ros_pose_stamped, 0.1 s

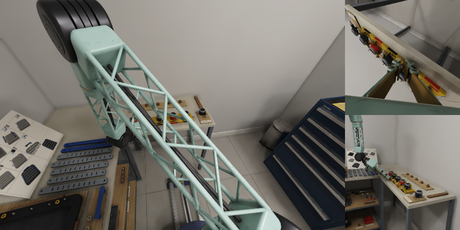R 756 250 45, 70 -41 -58, 0 82 -58, 9. Base. Camera 62 196 780, 72 -13 -68, -17 -99 0
pose: {position: {x: 0.7557, y: 0.2495, z: 0.0445}, orientation: {x: -0.113, y: 0.882, z: -0.281, w: 0.362}}
gripper: {position: 0.0088}
base: {forward: 0.0000, left: 0.0000, turn_left: 0.000}

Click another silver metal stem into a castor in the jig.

pose: {position: {x: 0.7647, y: 0.2489, z: 0.0445}, orientation: {x: -0.115, y: 0.881, z: -0.280, w: 0.363}}
gripper: {position: 0.0000}
